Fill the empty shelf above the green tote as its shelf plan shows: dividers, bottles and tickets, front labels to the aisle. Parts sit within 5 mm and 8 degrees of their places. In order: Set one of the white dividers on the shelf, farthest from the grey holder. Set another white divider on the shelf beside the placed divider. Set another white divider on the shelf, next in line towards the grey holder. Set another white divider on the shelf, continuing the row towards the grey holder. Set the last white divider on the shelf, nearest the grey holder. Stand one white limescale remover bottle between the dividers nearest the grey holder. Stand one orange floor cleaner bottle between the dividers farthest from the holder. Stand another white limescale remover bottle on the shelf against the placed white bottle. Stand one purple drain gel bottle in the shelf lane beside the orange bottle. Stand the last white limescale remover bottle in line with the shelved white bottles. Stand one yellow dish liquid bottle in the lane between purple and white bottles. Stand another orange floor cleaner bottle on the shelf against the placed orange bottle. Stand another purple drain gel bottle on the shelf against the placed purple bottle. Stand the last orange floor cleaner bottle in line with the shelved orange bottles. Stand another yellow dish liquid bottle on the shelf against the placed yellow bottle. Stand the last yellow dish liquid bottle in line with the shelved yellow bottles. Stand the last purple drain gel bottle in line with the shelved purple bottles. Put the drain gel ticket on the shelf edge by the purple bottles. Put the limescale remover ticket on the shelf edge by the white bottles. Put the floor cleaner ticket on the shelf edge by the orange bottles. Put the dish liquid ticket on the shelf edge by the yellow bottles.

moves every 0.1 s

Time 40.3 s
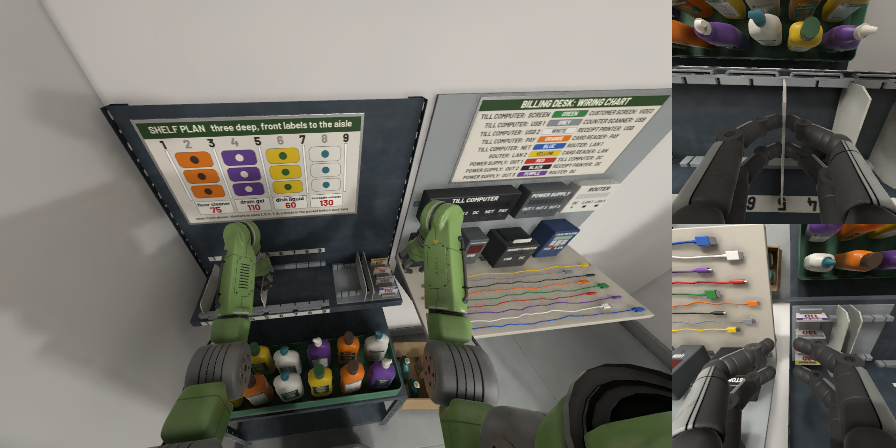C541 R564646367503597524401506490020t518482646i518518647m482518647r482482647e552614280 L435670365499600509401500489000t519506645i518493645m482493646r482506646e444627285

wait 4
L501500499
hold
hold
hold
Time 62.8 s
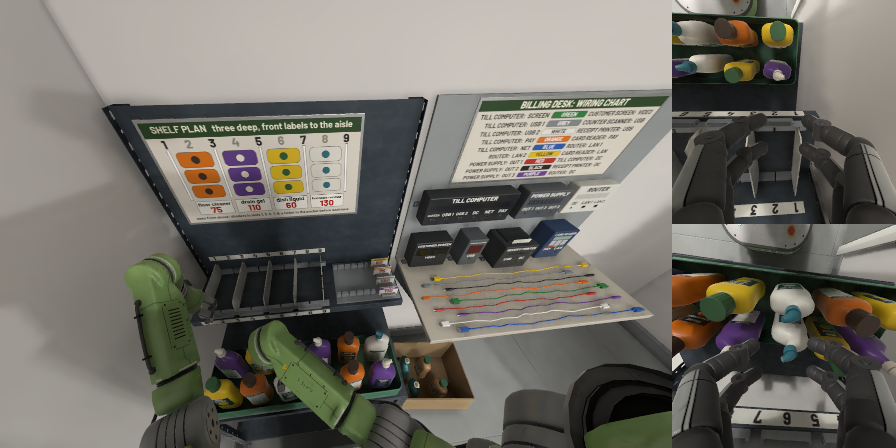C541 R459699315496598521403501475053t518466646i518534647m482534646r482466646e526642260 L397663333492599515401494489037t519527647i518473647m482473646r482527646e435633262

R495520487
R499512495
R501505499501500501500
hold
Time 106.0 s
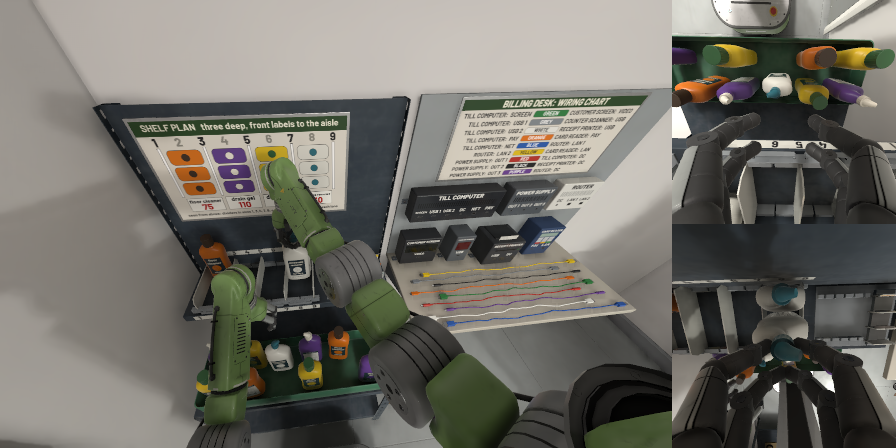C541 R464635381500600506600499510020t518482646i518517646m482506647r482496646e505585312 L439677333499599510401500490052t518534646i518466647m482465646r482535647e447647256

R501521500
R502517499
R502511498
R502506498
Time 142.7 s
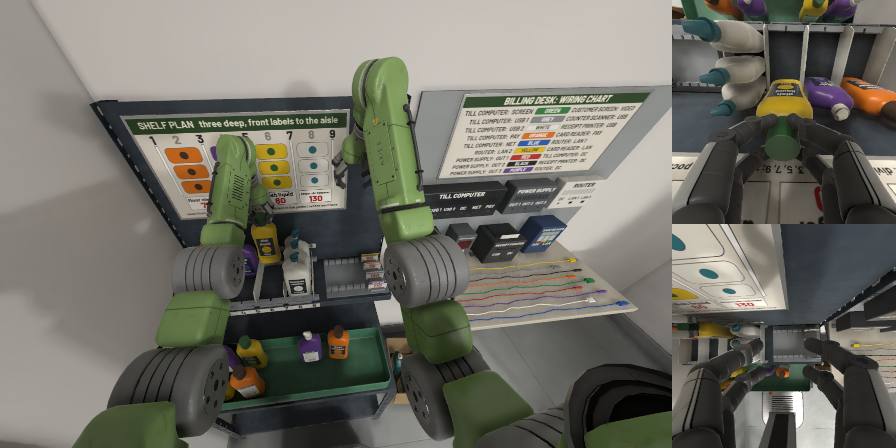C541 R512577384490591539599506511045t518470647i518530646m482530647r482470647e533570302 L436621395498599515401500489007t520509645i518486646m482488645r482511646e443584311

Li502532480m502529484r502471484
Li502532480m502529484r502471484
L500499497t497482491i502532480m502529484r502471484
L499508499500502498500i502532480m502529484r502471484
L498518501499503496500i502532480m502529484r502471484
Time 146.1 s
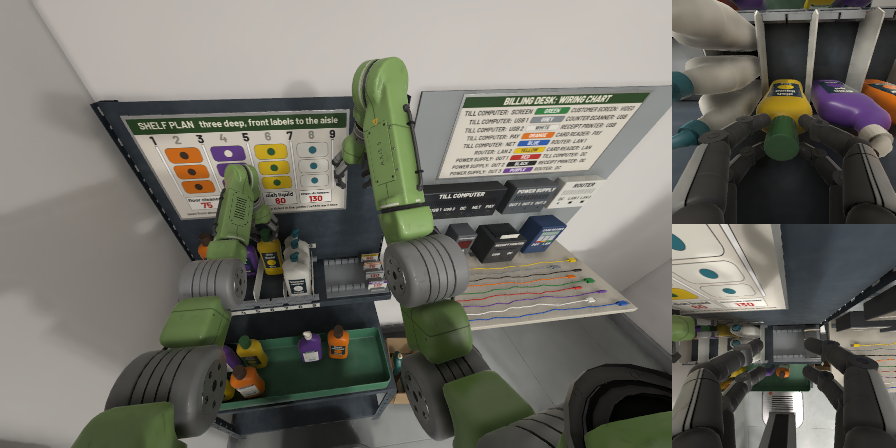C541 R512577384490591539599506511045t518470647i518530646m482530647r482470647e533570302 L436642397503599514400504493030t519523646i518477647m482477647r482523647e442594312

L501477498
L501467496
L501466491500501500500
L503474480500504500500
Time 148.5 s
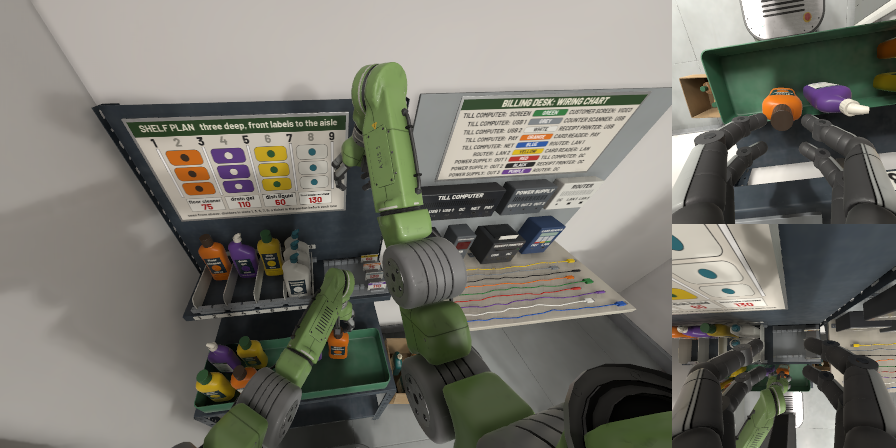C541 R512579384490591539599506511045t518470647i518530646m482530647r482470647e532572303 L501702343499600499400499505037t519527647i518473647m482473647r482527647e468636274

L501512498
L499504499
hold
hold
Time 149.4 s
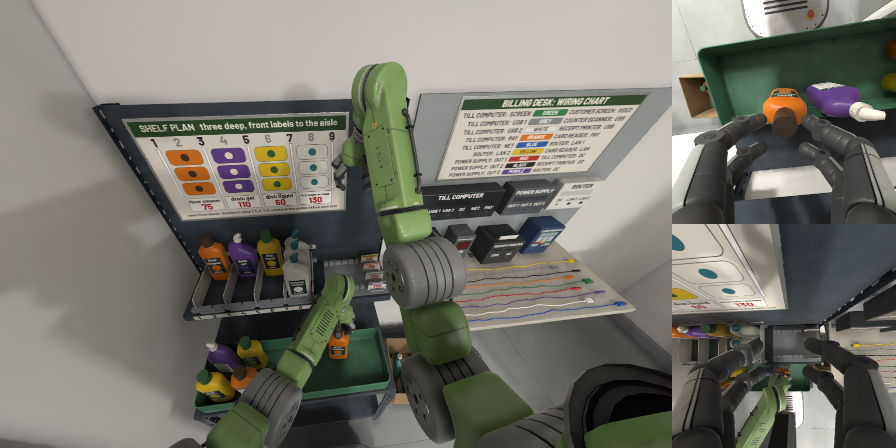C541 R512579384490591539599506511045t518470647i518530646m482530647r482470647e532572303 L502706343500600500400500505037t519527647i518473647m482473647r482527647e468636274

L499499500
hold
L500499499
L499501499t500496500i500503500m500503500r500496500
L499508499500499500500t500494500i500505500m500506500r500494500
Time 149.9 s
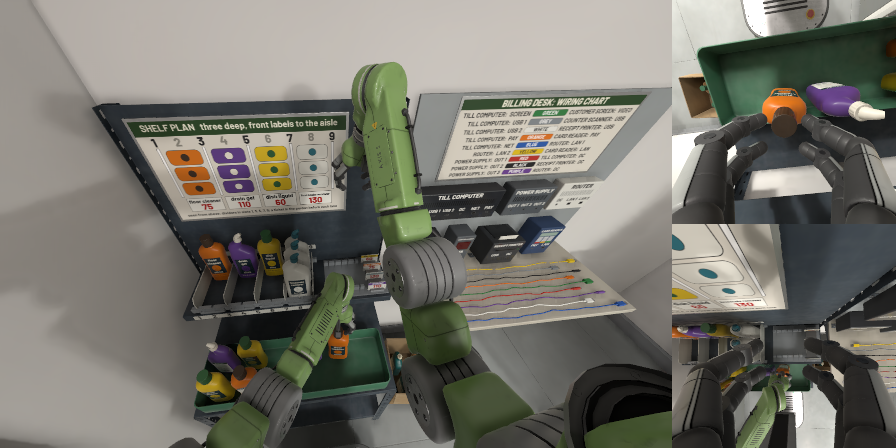C541 R512579384490591539599506511045t518470647i518530646m482530647r482470647e532572303 L502706344500600500400500505036t519526647i518474647m482473647r482526647e468636274

L499515499t500494500i500505500
L499520499t500494500i500505500m500506500r500494500
L499521500t500494500i500505500m500506500r500494500
L500517500t500494500i500505500m500506500r500494500
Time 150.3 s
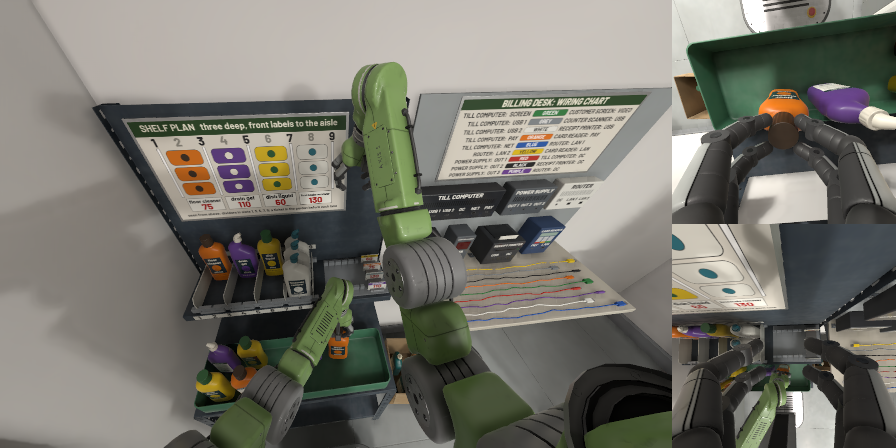C541 R512579384490591539599506511045t518470647i518530646m482530647r482470647e532572303 L501714344500600499400500504022t519518647i518480647m482481647r482519647e468637275

L500511499t500494500i500505500m500506500r500494500
L500505498t500499500i500505500m500506500r500494500
Li500506500m500503500r500494500
Lt500493497i500507497m500507497r500493497
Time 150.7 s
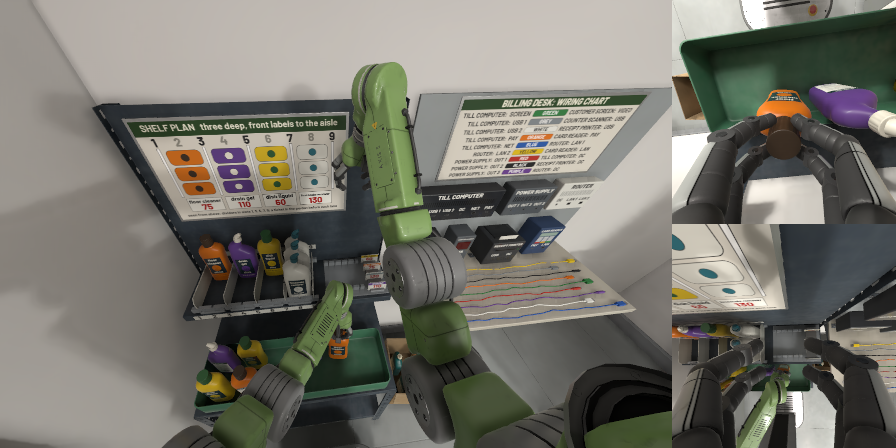C541 R512579384490591539599506511045t518470647i518530646m482530647r482470647e532572303 L502717344500600500400500504015t519515647i518484647m482485647r482514648e469637276

L499500499t500483493i500519491m500519491r500480490
Lt499477489i500528485m500529484r500471483
L500498499t499483492i500522489m500523488r500477488
L500489499t499484492i500523488m500524488r500477488
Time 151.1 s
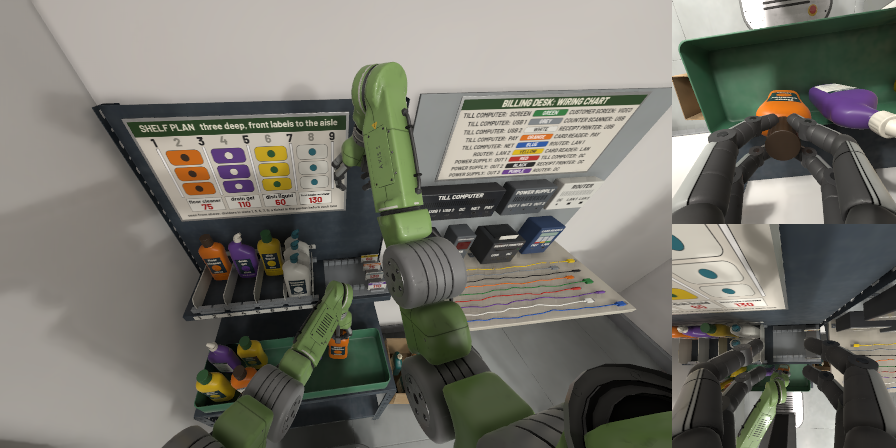C541 R512579384490591539599506511045t518470647i518530646m482530647r482470647e532572303 L501717344500600500400500504008t519510646i518486646m482488646r482511646e469637275

L500477499t499485493i500522489m500522489r500479489
L498462501t499483491i500525487m500525487r500476487
L496450502500499499500t499481490i500528485m500528485r500473485
L491440504500499497500t499479488i500531482m500531482r500470482
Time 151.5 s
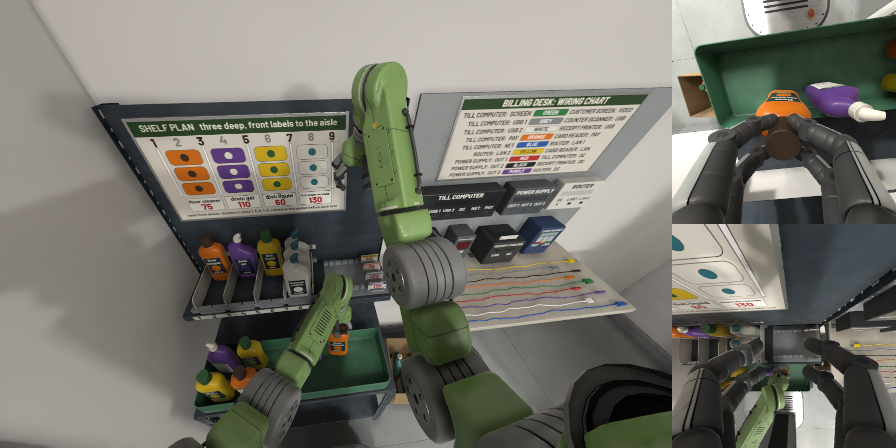C541 R512579384490591539599507511045t518470647i518530646m482530647r482470647e532572303 L500704344501600500400501504008t519510646i518486646m482488646r482511646e467636273

L487435506500499496500
L483433508499499496500i500530483
L480434509499498496500
L476436509498498496500
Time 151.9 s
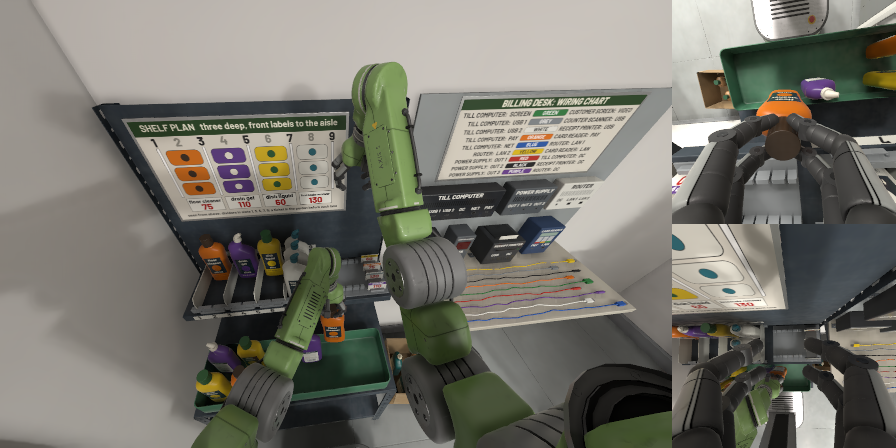C541 R512579384490591539599507511045t518470647i518530646m482530647r482470647e532572303 L494678347507600500400507502007t520510645i518487646m482488646r482510646e464631275

L471439508497499497500
L464443506496499500500
L458447505496500503500
L451453504495501506500
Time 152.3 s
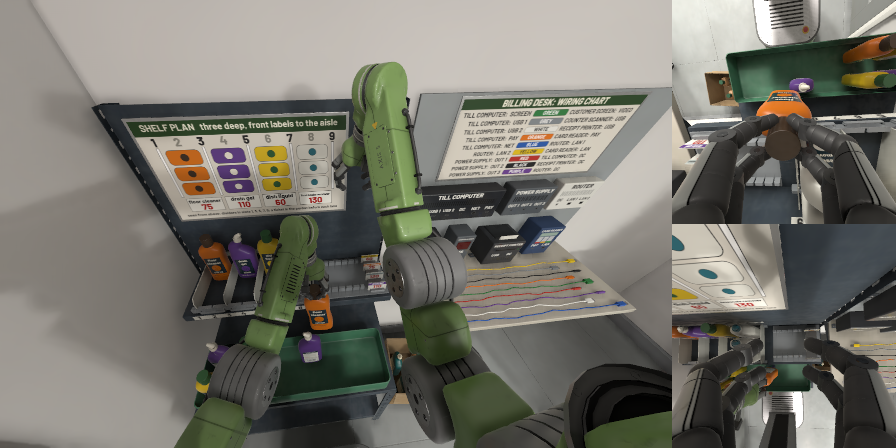C541 R512579384490591539599507511045t518470647i518530646m482530647r482470647e532572302 L480655350508600496400508500007t520510645i518487646m482488646r482510646e459617280

L446459503495501508500
L443465502496502510500
L441467503497503511500
L441468503498503511500
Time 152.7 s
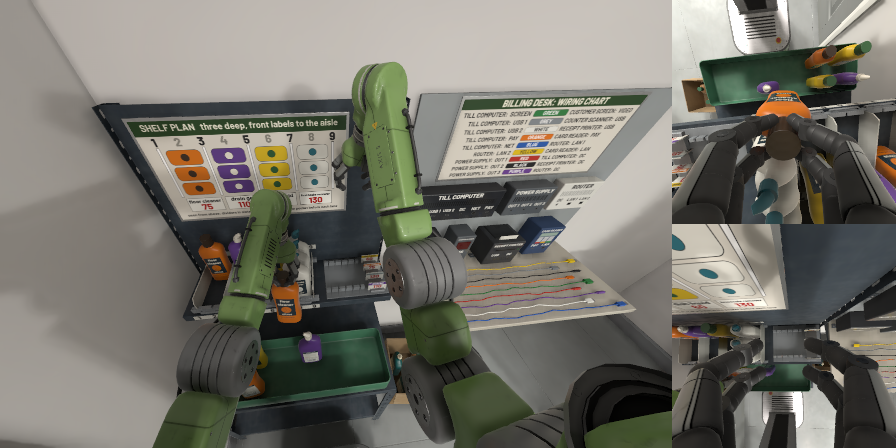C541 R512579384490591539599506511045t518470647i518530646m482530647r482470647e533572303 L456641351496599490400496503007t520510645i518487646m482489646r482510646e453599283

L441468503499503510500
L441468502500503509500
L441467503502503507500
L441468507503501504500e479487512
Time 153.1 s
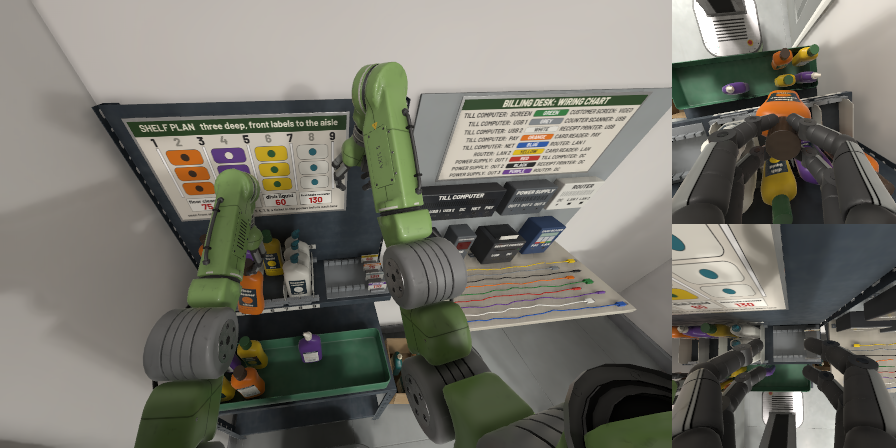C541 R512579384490591539599506511045t518470647i518530646m482530647r482470647e533572302 L432629353484598491401485507007t520510645i518487646m482489646r482510646e446589284

L440471512503499502500e474489519
L441479519504496498500e469489525
L442485525505494495500e464489529
L443492529505492493500t498480489i501531482m501530482r501470482
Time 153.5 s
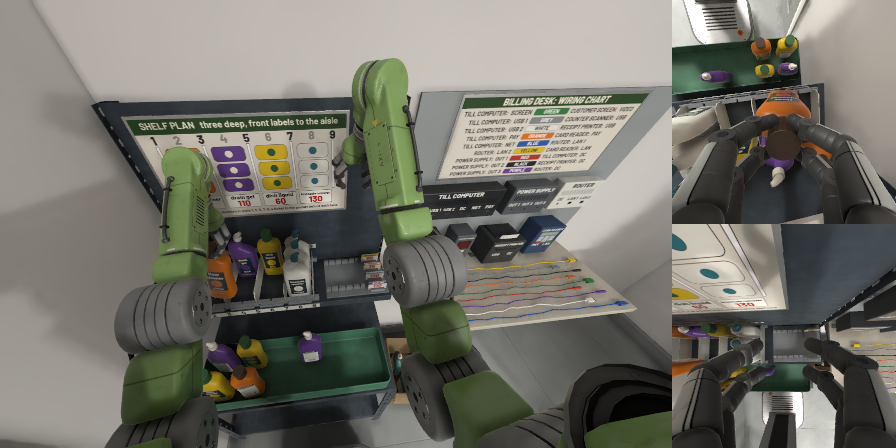C541 R512577384490591539599506511045t518470647i518530646m482530647r482470647e533571303 L407620361488599495401488502007t520510645i518487646m482489646r482510646e434583294

L447497531505492493500
L457500527505493494500e466488527
L469500521504494495500e474486520
L482498512504496497500
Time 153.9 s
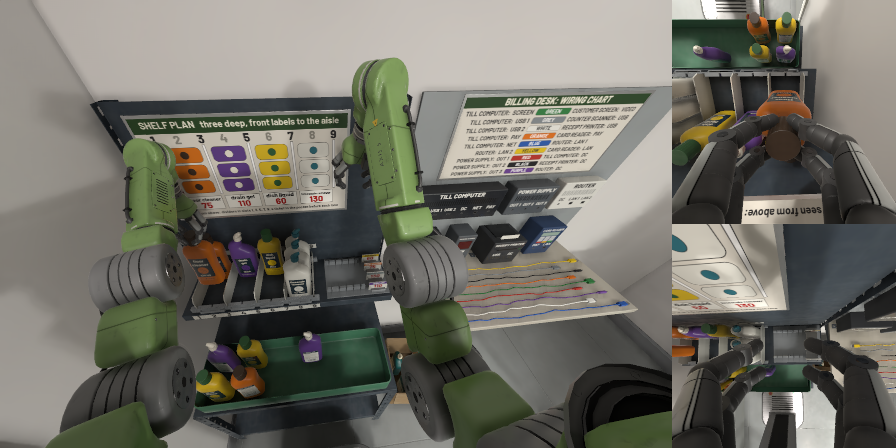C541 R512577384490591539599506511045t518470647i518530646m482530647r482470647e533571302 L389621373499600497400498491007t520510645i518487646m482489645r482510646e420577304

L492497505503498499500
L499496501502499500500
Li501531482m501530482r501471482
Li501531482m501530482r501470482
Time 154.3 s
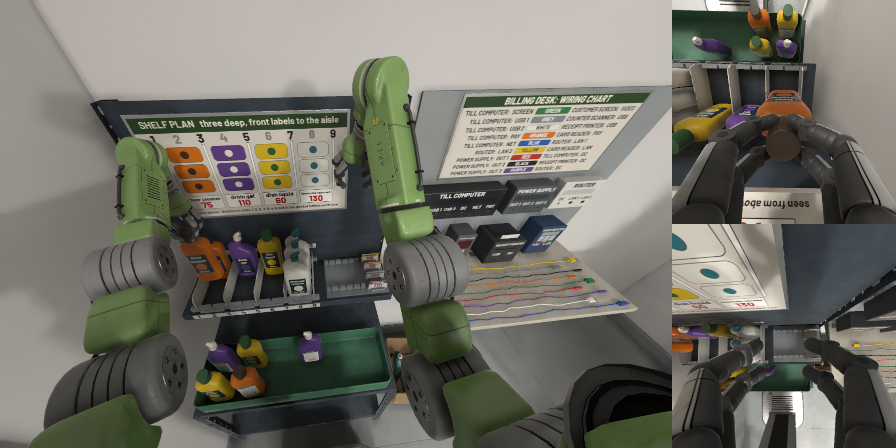C541 R512577384490591539599506511045t518470647i518530646m482530647r482470647e533570302 L386621375500600499401500489007t520510645i518487646m482489645r482510646e417576306

Li501531482m501530482r501470482
Li501531482m501530482r501470482
Li501531482m501530482r501470482
Li501531482m501530482r501470482
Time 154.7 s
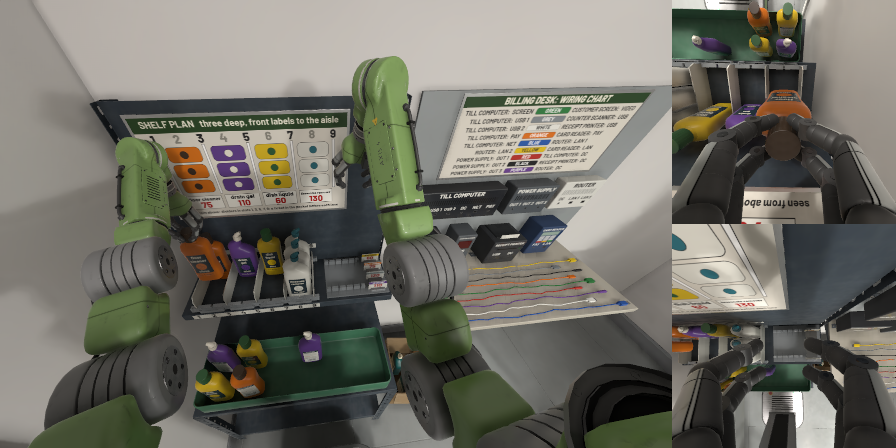C541 R512577384490591539599506511045t518470647i518530646m482530647r482470647e533570302 L386621375500600500401500489007t520510645i518487646m482489646r482510646e417576306

Li501531482m501530482r501470482
Li501531482m501530482r501470482
L505496496i501531482m501530482r501470482
L505496495i501531482m501530482r501470482
Li501531482m501530482r501470482
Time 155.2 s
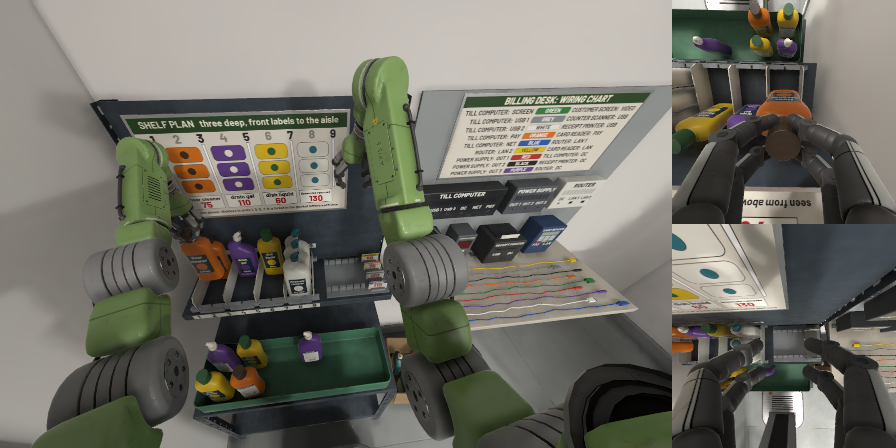C541 R512577384490591539599506511045t518470647i518530646m482530647r482470647e533570302 L387621375500600500401500489007t520510645i518487646m482489646r482510646e418577306

Li502531482m502530482r502470482
Li502531482m502530482r502470482
Li502531482m502530482r502470482
L502502499i502531482m502530482r502470482
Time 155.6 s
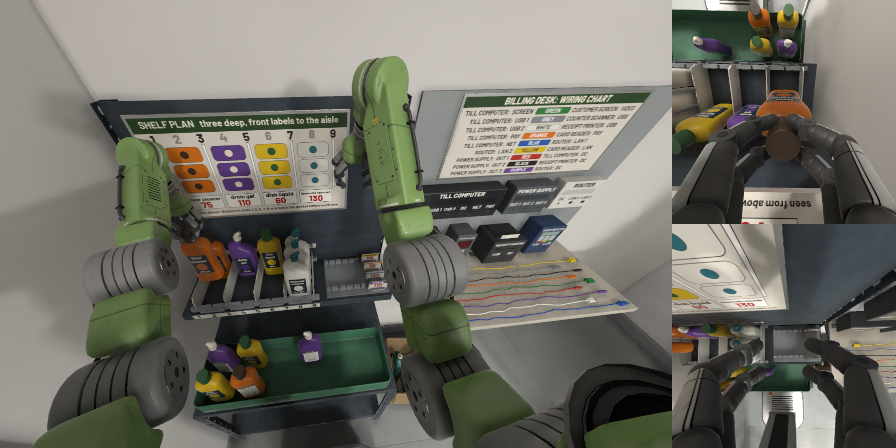C541 R512577384490591539599506511045t518470647i518530646m482530647r482470647e533570302 L387621375500600500401500489007t520510645i518487646m482489646r482510646e418577306

L501511500500501500500i502531482m502530482r502470482
L501521501i502531482m502530482r502470482
L501530500501501500500i502531482m502530482r502470482
L501533500i502531482m502530482r502470482
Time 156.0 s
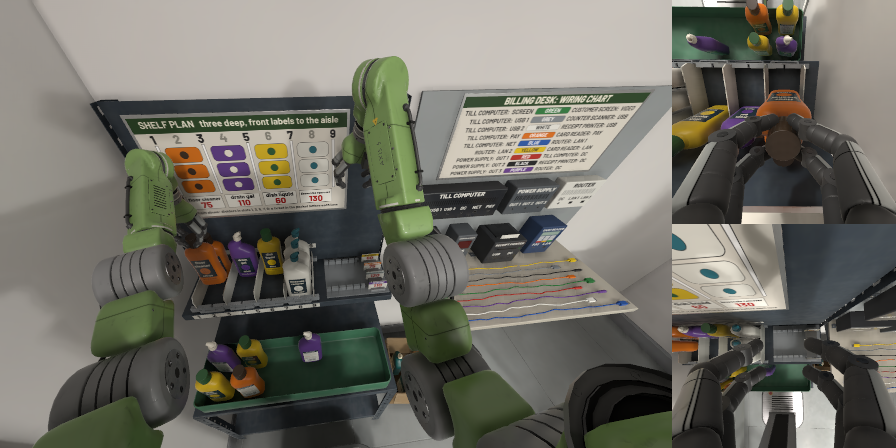C541 R512577384490591539599506511045t518470647i518530646m482530647r482470647e533570302 L386630376500600500400500490007t520510645i518487646m482489646r482510646e417583306

L501529500i502531482m502530482r502470482
L502521500t498480490i502531482m502530482r502470482
L503514500i502531482m502530482r502470482
L502506499i502531482m502530482r502470482
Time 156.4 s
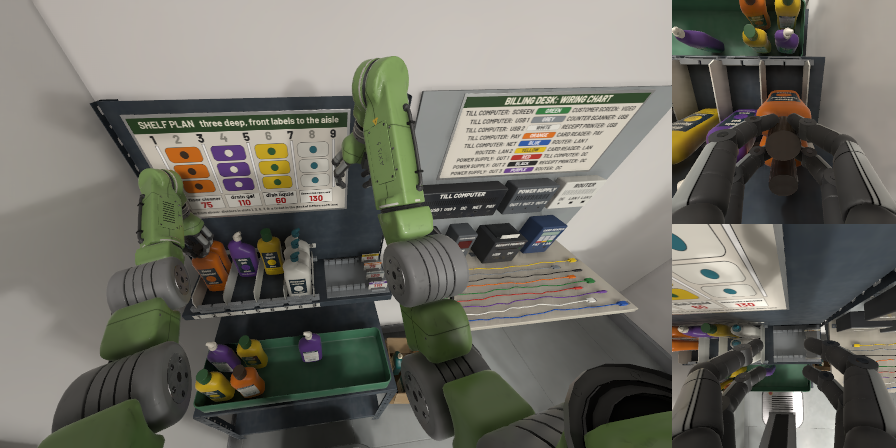C541 R512577384490591539599506511045t518470647i518530646m482530647r482470647e533570302 L386640377500600500400500491007t520510646i518487646m482489646r482510646e418590306

L502499498i502531482m502530482r502470482
L502498497i502531482m502530482r502470482
Li502531482m502530482r502470482
Li502531482m502530482r502470482
L502500498t499489496i501517493m501516493r501484493
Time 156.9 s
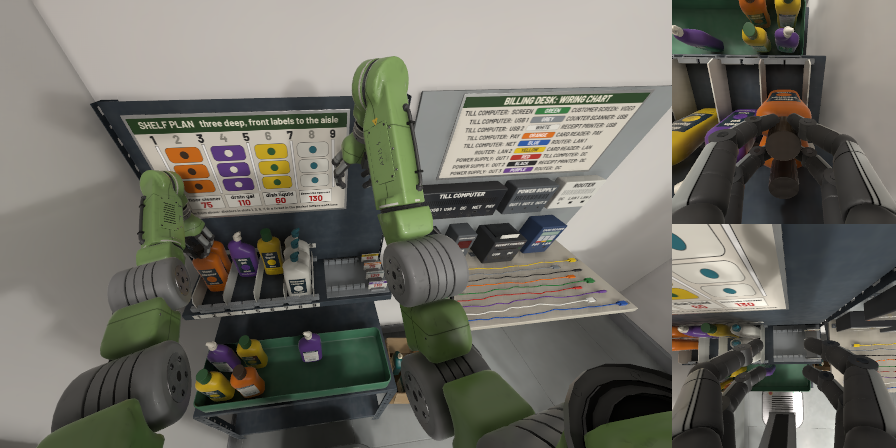C541 R512577384490591539599506511045t518470647i518530646m482530647r482470647e533570302 L386642377500600500400500491007t520510646i518487645m482489646r482510646e417590307

L502499498t500501500i500501500m500501500r500499500
Li500499500m500499500r500501500
Lt500501500i500499500m500499500r500501500
Lt500501499i500499499m500498499r500501499
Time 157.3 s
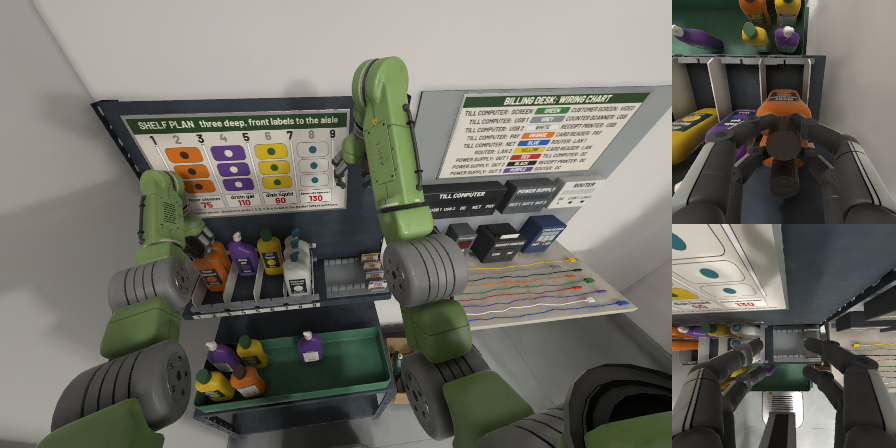C541 R512577384490591539599506511045t518470647i518530646m482530647r482470647e533570303 L386641378500600500400500491012t520513646i518485646m482486646r482513646e417590307

Lt500502499i500498499m500498499r500502499
Lt499510500i500491500m500491500r500510500
Lt498512501i500488501m500489501r500512501
L501498497i500491501
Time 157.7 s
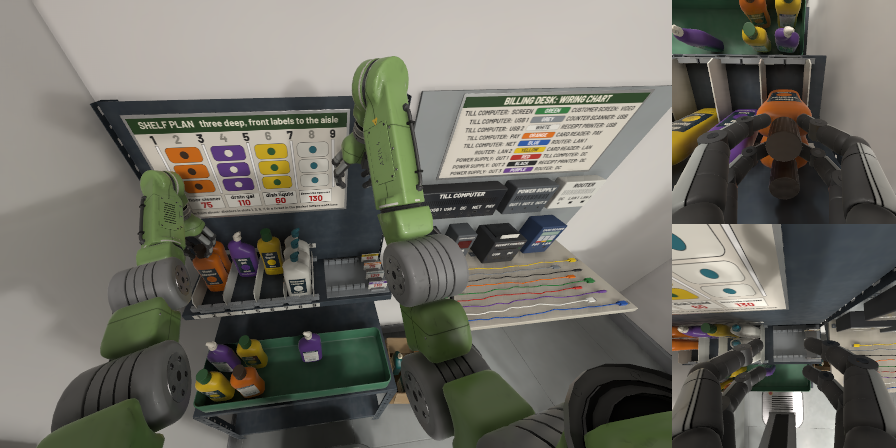C541 R512577384490591539599506511045t518470647i518530646m482530647r482470647e533570303 L386642378500600500400500491031t519523646i518476646m482478646r482522646e417590307

Lt499502500i500498500m500497500r500503500
Lt500499500i500502500
Lm500501500r500499500
hold
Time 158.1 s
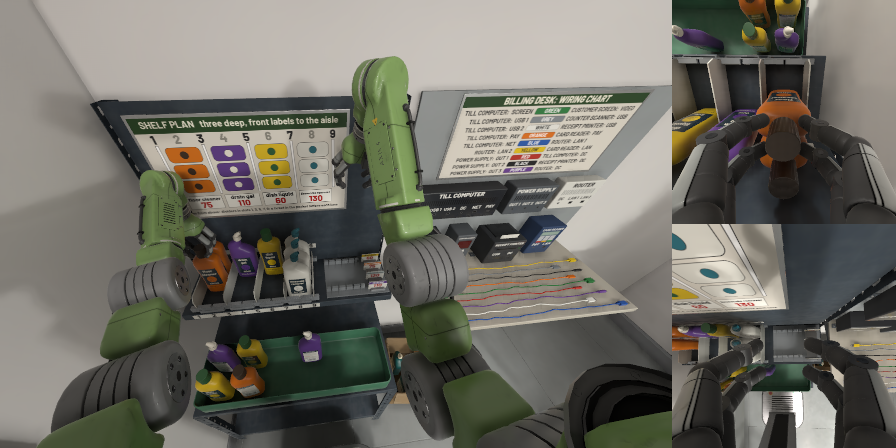C541 R512577384490591539599506511045t518470647i518530646m482530647r482470647e533570303 L386642378500600500400500491031t518523646i518476646m482476646r482524646e417590307

L501499499
hold
L501499498
hold
hold
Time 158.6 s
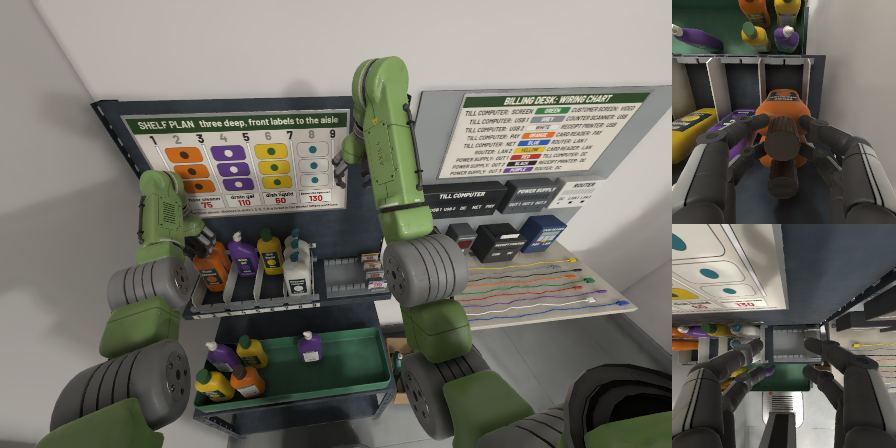C541 R512577384490591539599506511045t518470647i518530646m482530647r482470647e533570303 L386642378500600500400500491030t518523646i518476646m482477646r482523646e417590307

L502488497t500504500i500497500m500497500r500503500
L502477497t500509500i500491500m500491500r500509500
L503469496t500511500i500489500m500489500r500511500
L505468493r500508500
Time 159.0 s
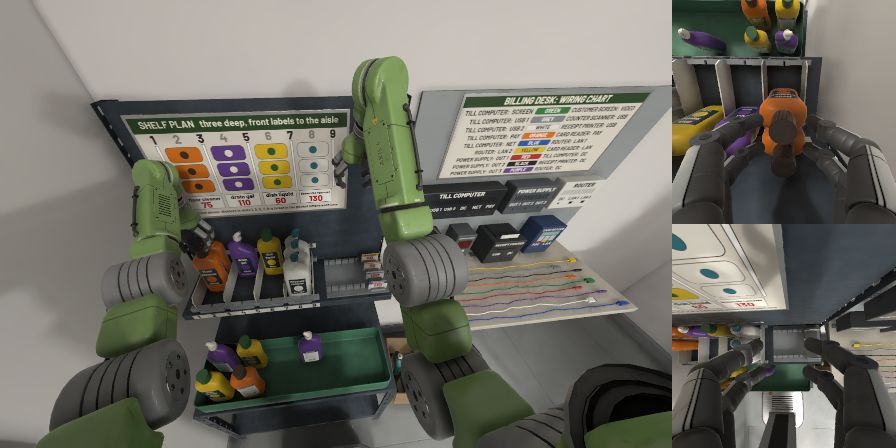C541 R512577384490591539599506511045t518470647i518530646m482530647r482470647e533570302 L386633377500600501400500491049t518533646i518468646m482468646r482532647e417586307

L511477485499499500500
L517492477499498501500
Re500501503 L525511469498497501500e518522477
L531526465
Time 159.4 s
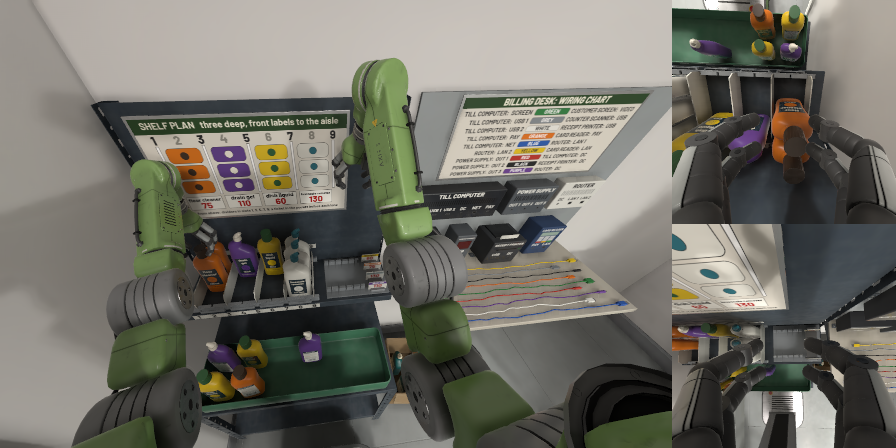C541 R512578384490591539599506511045t518470647i518530646m482530647r482470647e533572303 L394633368499600500401499487053t518535646i518465646m482466646r482534647e422591300

L535539465497500500500
L535547468497502500500
Re500501503 L534551472497503499500e521538474
L533553475497504499500
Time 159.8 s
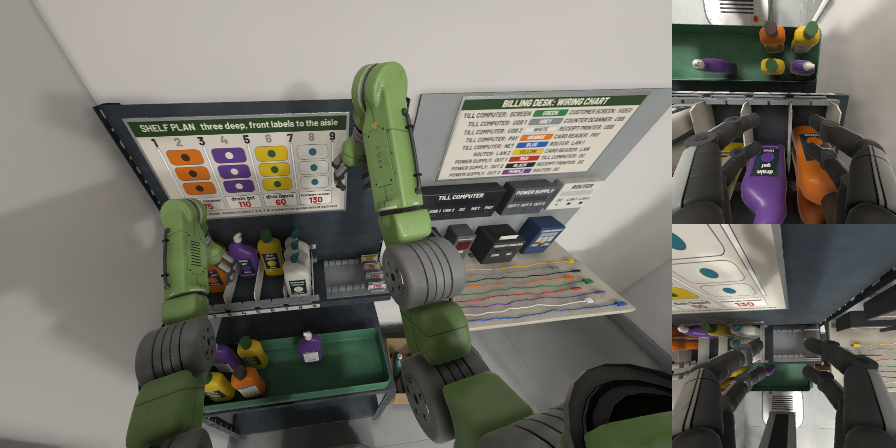C541 R512578384490591539599506511045t518470647i518530646m482530647r482470647e532572303 L405650357498600498401498490053t518535646i518465646m482465646r482534647e431608288

L532554476497505499500
L531553476498504499500
L531553476498504499500
L530553477498504499500
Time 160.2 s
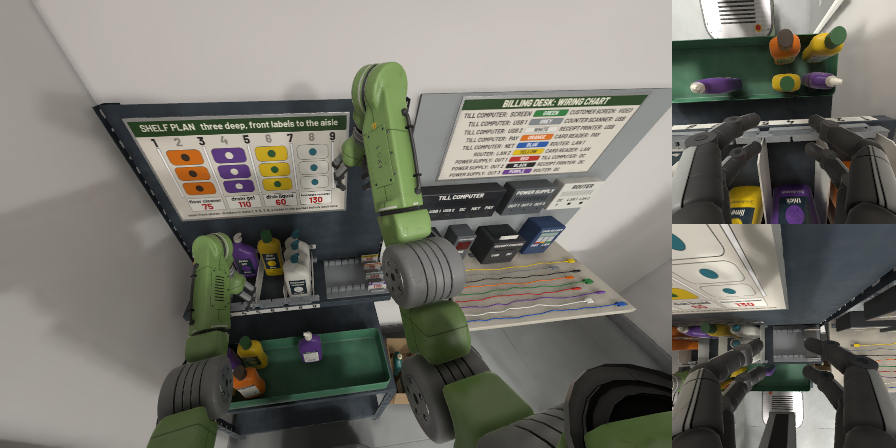C541 R512578384490591539599506511045t518470647i518530646m482530647r482470647e533572303 L420675346499600495400499497053t518535646i518465646m482465646r482534647e438624276

L528554478499504499500
L525552481499504499500
L518544487
L511535492500501500500
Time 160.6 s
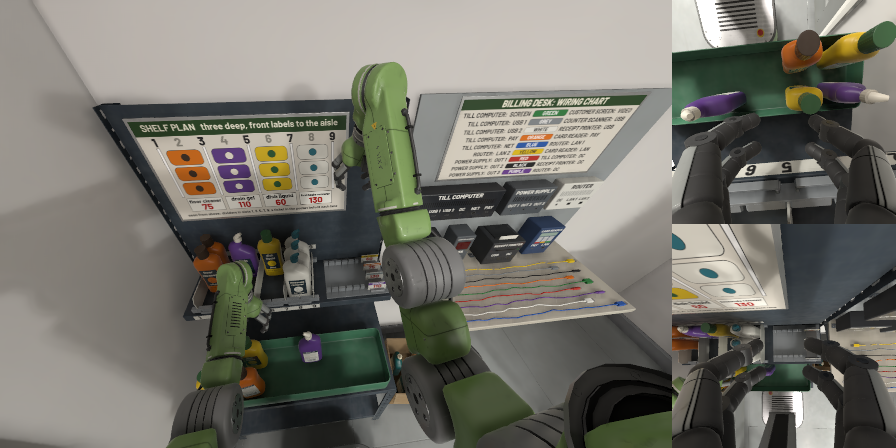C541 R512578384490591539599506511045t518470647i518530646m482530647r482470647e532572304 L429696340500600493400500501053t518535646i518465646m482465646r482534647e443635269

L505522495
L502512497
L500504499
hold
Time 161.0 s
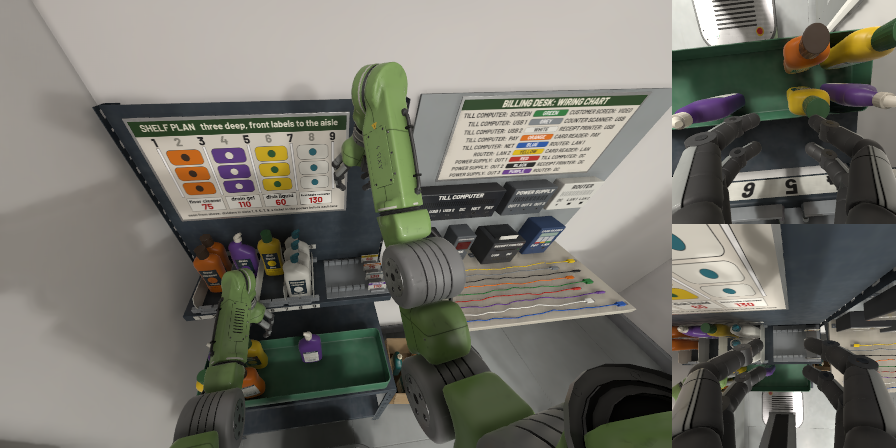C541 R512578384490591539599506511045t518470647i518530646m482530647r482470647e532572303 L430701339500600493400500502053t518535646i518465646m482465646r482534647e444637267

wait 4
L500500500
hold
hold
L500499499
hold
hold
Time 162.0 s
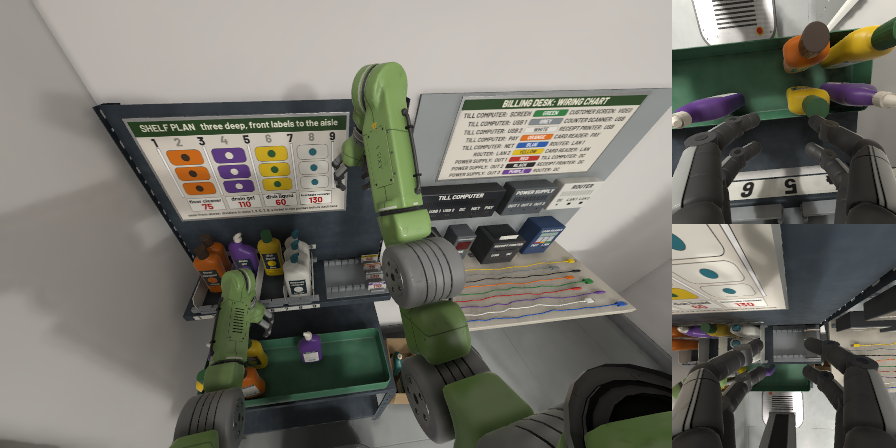C541 R512578384490591539599506511045t518470647i518530646m482530647r482470647e532572303 L429701339500600493400500502053t518535646i518465646m482465646r482534647e443637267

B500507500
B500518500
B501532499
B501542499
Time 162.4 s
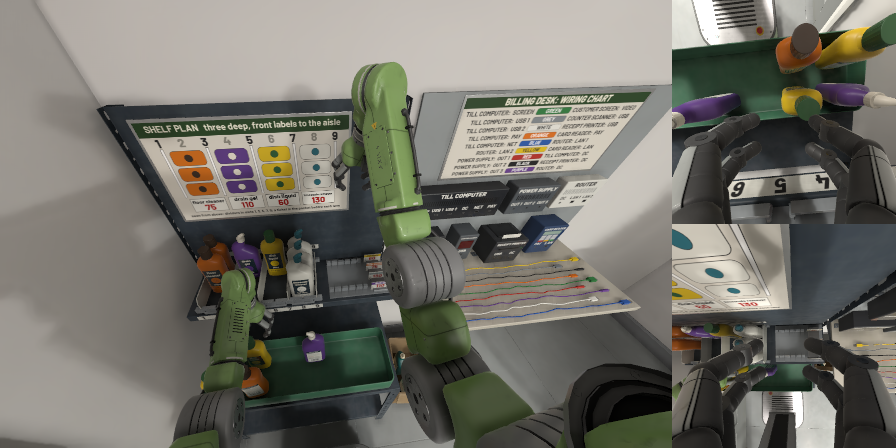C541 R511579384489591539599507511045t518470647i518530646m482530647r482470647e527572303 L428701339499600493400499502053t518535646i518465646m482465646r482534647e438637267

B501550500
B501554500
B501554500
B501549500
